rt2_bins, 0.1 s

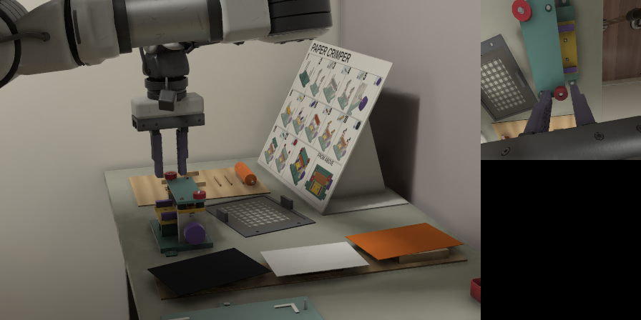R 453 323 823, -1 1 -100, -98 -21 1, 28. Base. Camera 429 -958 1191, 10 96 -27, 99 -12 -3

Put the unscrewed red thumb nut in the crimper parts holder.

0 128 127 128 128 128 83 190 128 128 128
